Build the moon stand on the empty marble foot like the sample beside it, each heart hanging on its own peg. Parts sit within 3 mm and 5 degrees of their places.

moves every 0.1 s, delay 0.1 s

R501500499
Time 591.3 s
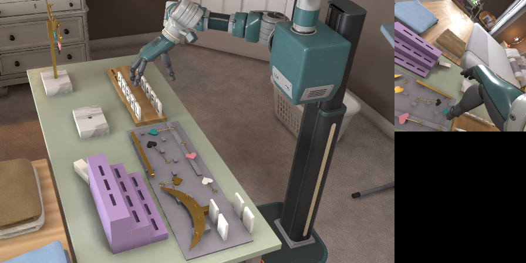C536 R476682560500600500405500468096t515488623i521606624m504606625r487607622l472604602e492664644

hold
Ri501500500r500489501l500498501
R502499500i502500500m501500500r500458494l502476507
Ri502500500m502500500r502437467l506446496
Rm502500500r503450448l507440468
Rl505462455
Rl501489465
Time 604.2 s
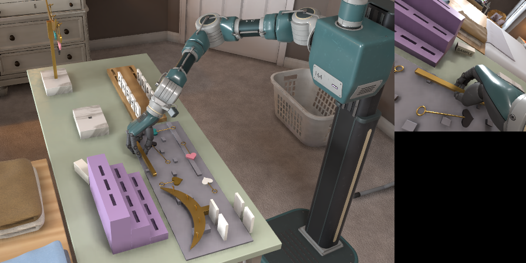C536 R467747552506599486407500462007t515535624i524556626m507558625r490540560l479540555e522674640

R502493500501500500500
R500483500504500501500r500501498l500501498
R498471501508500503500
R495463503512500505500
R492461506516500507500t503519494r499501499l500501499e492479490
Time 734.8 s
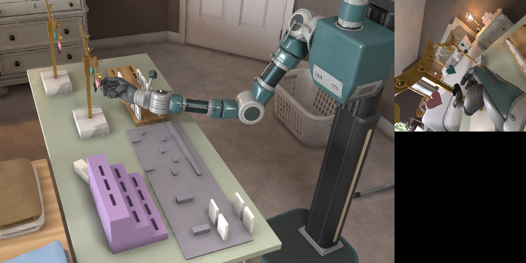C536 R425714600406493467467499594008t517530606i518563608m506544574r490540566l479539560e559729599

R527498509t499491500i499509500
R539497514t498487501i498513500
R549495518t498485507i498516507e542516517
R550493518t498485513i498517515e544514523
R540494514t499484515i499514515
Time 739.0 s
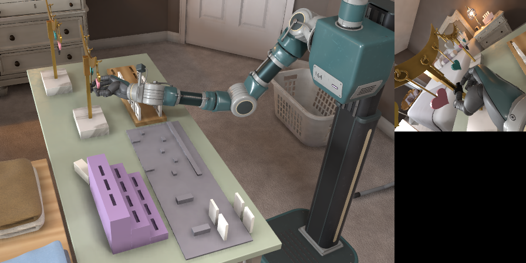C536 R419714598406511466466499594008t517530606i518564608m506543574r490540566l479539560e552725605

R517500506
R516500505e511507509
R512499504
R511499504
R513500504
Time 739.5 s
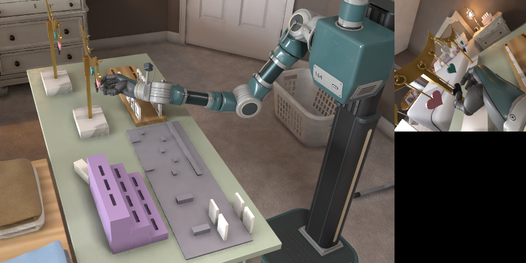C536 R425714600406511467466499594008t517530606i518564608m506543574r490540566l479539560e557729609

R515500504
R515500505
R510499503
hold
hold
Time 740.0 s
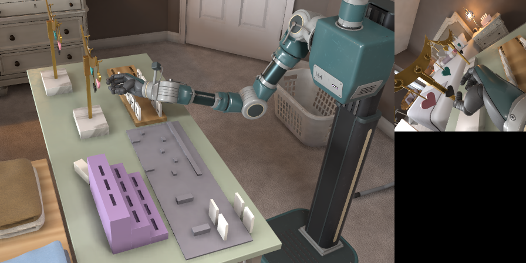C536 R431715603406511466466499594008t517530606i518564608m506543574r490540566l479539559e563731611

hold
R503496496499500501500
R504492492499500502500e499499499
R504485484499500504500e496498503
R502480479499500505500e493497500
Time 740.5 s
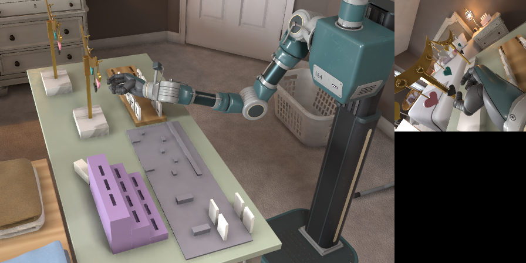C536 R432714601406510466466499594008t517530606i518564608m506543574r490540566l479539560e563731611

R499480476499500505500e491496490
R496482476498500504500
R494487482499500503500
R495492489
R498497496500500501500
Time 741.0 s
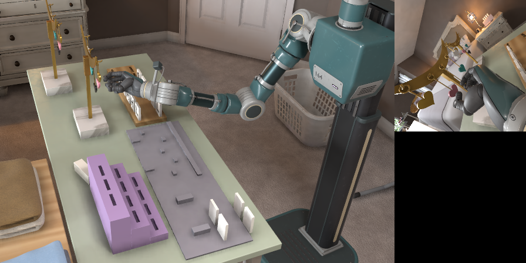C536 R431704590406502466466499594008t517530606i518564608m506543574r490540566l479539559e559729606

R500498499
hold
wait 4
R502500500
hold
hold
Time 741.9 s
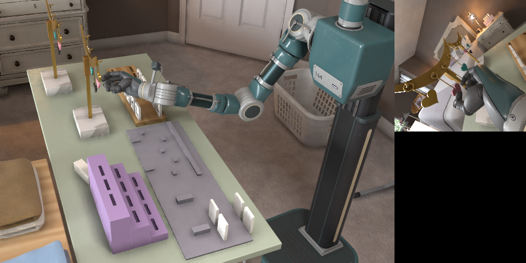C536 R430704589406501466466499594008t517530606i518564608m506543574r490540566l479539559e558729605

hold
R499499498
R496498497499500501500
R495498497
R496498498
R494498497
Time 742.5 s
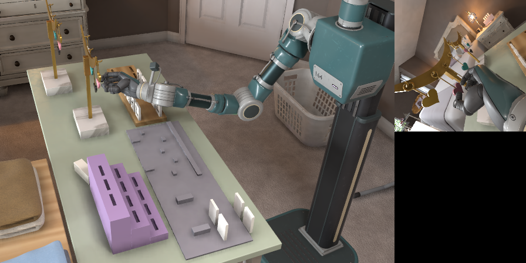C536 R428704588406500466466500594008t517530606i518564608m506543574r490540566l479539559e557728604

R492499496
R493499496
R496499497
R500499499
R504498501
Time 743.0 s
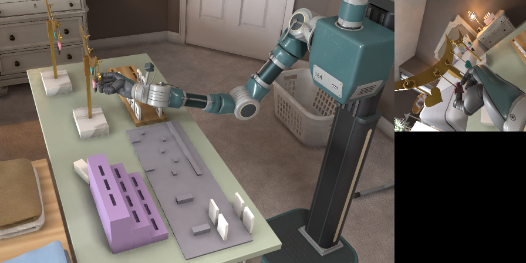C536 R424704587406500466466500594008t517530606i518564608m506543574r490540566l479539559e554726602

R511499503
R516500505
R514500505
R509499503
R505499501
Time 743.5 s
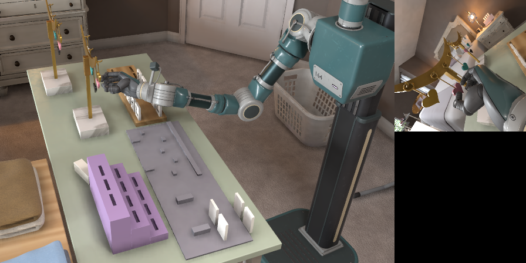C536 R429704589406500466466500594008t517530606i518564608m506543574r490540566l479539559e558728604

hold
hold
hold
hold
R502497504498499499500e499499507
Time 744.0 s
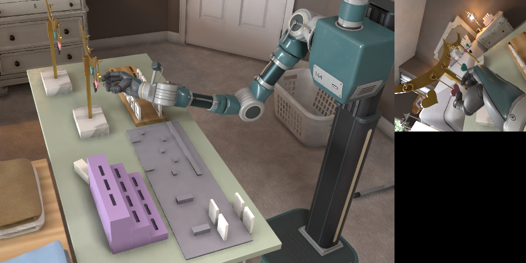C536 R430704589406500466466500594008t517530606i518564608m506543574r490540566l479539559e558729604

R503495511495499498500e499500510
R502492523490499496500e497499513
R499490531485499494500e493496517
R495486535480499492500e486491520
R491486535477498491500e481487520
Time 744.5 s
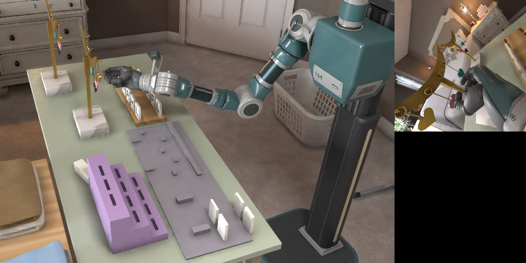C536 R430701598406501465465515593008t517530606i518564608m506543574r490540566l479539559e557728610

R489486534476498490500e478484519
R487486534476498490500
R485486531477498491500
R484488527480498492500
R487490518486498494500
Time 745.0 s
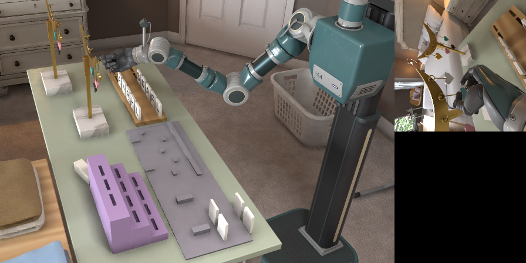C536 R422694616408502461469558576008t517530606i518564608m506543574r490540566l479539559e546720618

R491493511492499496500
R496497504496500498500
R500498501
hold
hold
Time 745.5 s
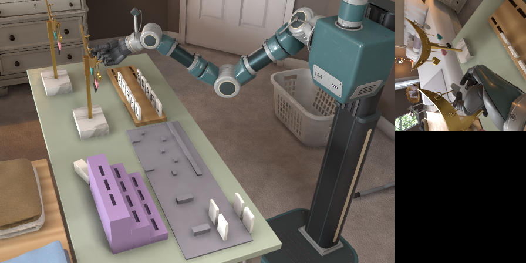C536 R417692622409503459473571565008t517530606i518564608m506543574r490540566l479539559e540714619

R498497499501500501500
R495496499
R495496499501500501500
R496498498
R496499497
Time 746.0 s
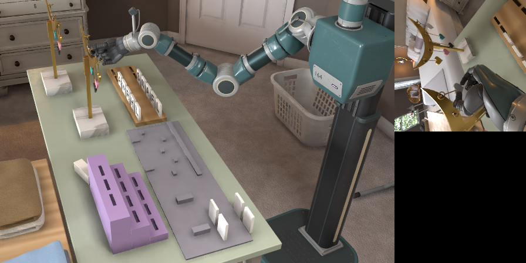C536 R415691621409502459472569566008t517530606i518564608m506543574r490540566l479539559e538713619

R495498497e495494502
R496498497
R498499499
hold
R503499500
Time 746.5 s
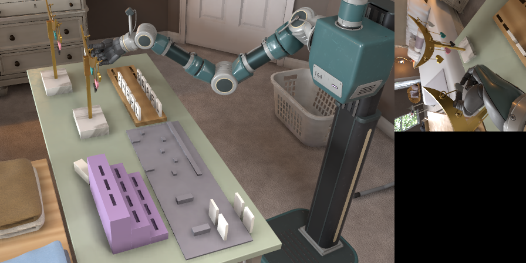C536 R412691620409502459472569566008t517530606i518564608m506543574r490540566l479539559e537711619

R508499502
R513499503
R512499503
R509499502
R505500501
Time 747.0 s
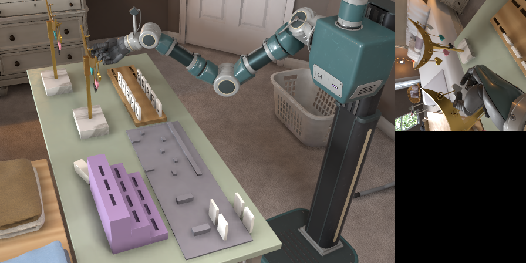C536 R416691622409502459472569566008t517530606i518564608m506543574r490540566l479539559e539713620

hold
hold
hold
R505501498
R509505496
R513513490
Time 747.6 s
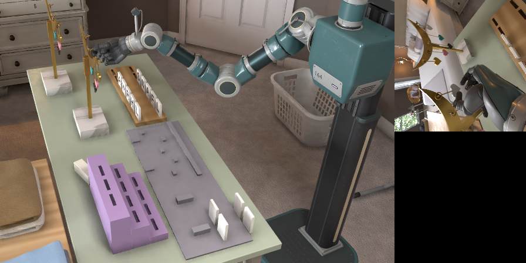C536 R417692622409502459472569566008t517530606i518564608m506543574r490540566l479539559e540714620

R515519484
R510523479
R504523477499500500500
R499518481e503504491
R498510487
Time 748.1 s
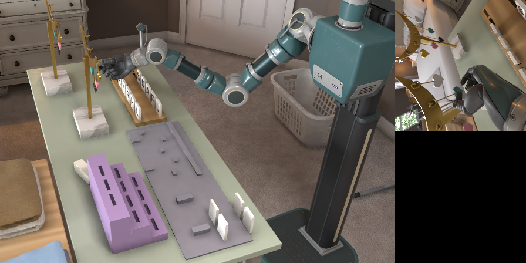C536 R422703612409502459472570565008t517530606i518564608m506543574r490540566l479539559e547721615

R499503494
hold
R501499500
hold
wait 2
R499497499
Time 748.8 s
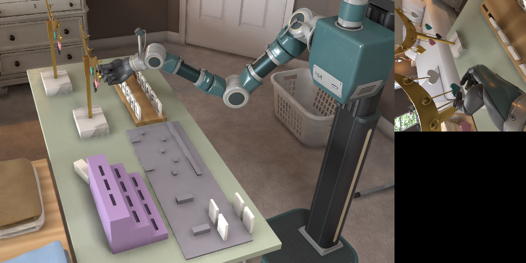C536 R421705610409502459472570566008t517530606i518564608m506543574r490540566l479539559e547721614

R496495499
R495496499501501500500
R496498498
R495499497
R494498497
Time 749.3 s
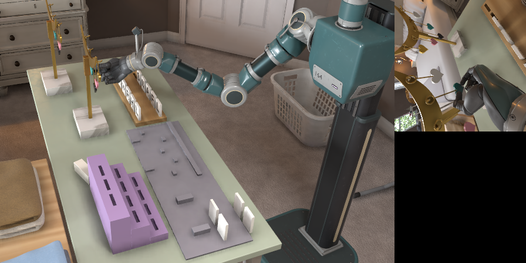C536 R418704610408503460473570566008t517530606i518564608m506543574r490540566l479539559e545720613

R495498497
R497499498
R500499499
R504499500
R509499502
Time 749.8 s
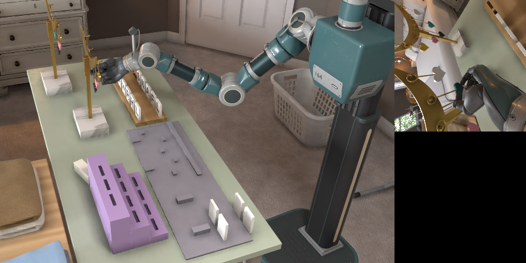C536 R416703609408502460473570566008t517530606i518564608m506543574r490540566l479539559e543718611

R513499504
R513499504
R509500503
R505500500
hold
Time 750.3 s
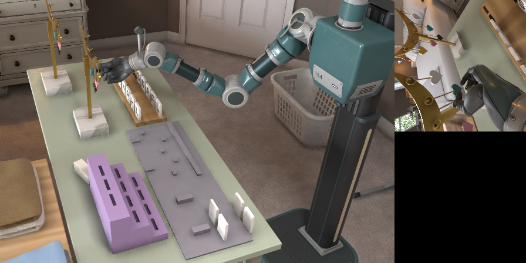C536 R421704611408502460473570566008t517530606i518564608m506543574r490540566l479539559e546721613

hold
R501498500
hold
hold
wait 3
R506498501
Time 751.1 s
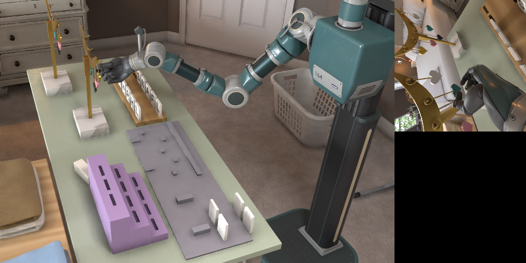C536 R421704611408502460473570566008t517530606i518564608m506543574r490540566l479539559e546721613

R513498504t500497500i500503500e508505508
R526498508t499491500i499508500e517511513
R538497513t498487501i498513500
R547495517t497486507i497516507
R548494517t498485513i498517515
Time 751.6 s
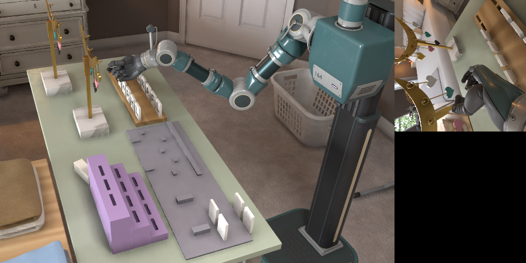C536 R433703616408503460473570566024t516520607i516575608m506543574r490540566l479539559e553726617

R539494513t499484515i499514515e527511515
R526495509t503481510i501516509
R513497505t502483504i501515502
Rt501488500i500511499
Rt498493499i500505499
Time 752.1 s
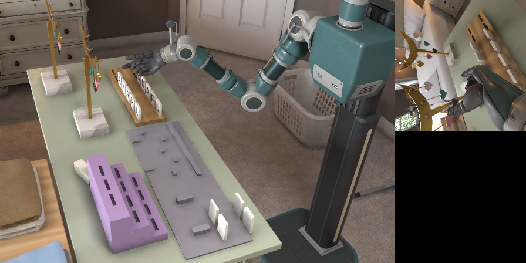C536 R448701622408503460473570566065t517493624i515603625m506543574r490540566l479539559e565731623

hold
hold
hold
hold
hold
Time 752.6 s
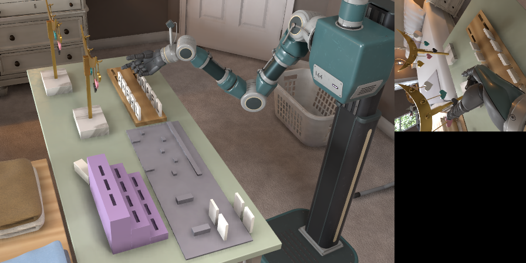C536 R447701622409502460473570566071t515488623i515604624m506543574r490540566l479539559e565731623

hold
hold
hold
hold
hold
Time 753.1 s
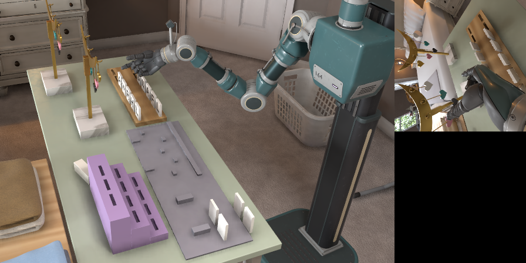C536 R447701622409502460473570566071t515488623i515604624m506543574r490540566l479539559e565731623

done
